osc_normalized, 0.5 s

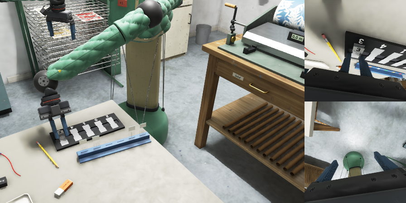R 615 -182 241, 0 0 -100, 0 -100 0, 110. L 1060 58 33, 38 42 -82, -74 67 0, 25. Camera 1709 589 717, -80 -22 -56, -29 96 4

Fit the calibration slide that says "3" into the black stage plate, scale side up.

[0.000, 0.001, 0.000, 0.000, 0.000, 0.000, -1.00, 0.009, 0.009, -0.056, 0.002, 0.017, -0.001, 0.64]
